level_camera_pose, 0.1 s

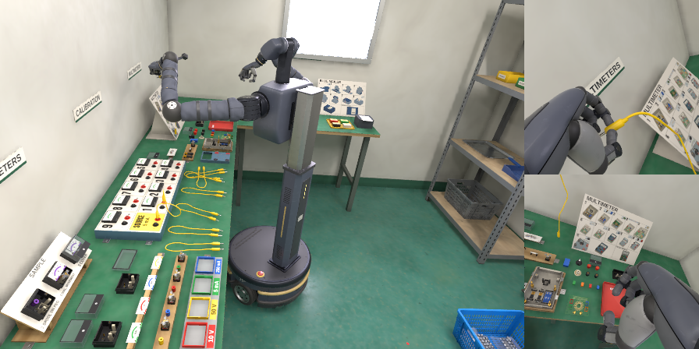R -48 525 2101, -5 98 -20, -96 0 27, 14, tips 17 27 106, 17 67 107, 6 44 74, -10 40 66, -21 39 60. L -507 475 1826, -16 91 39, 71 38 -59, 0, tips 18 -37 105, 19 -56 107, 7 -45 63, -11 -43 56, -22 -42 51. Base. Camera 902, 4 49 87, 100 -9 0
R488631775495598480404500527014t500500500i500500500m500500500r500500500l500500500 L373619706484591539571538441000t500500500i500500500m500500500r500500500l500500500 B500500500

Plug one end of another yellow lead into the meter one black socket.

Rt500499500m500500499r500500499l499500500 L380607710484587547564545437000t503482488i504518487r500501500l501500500
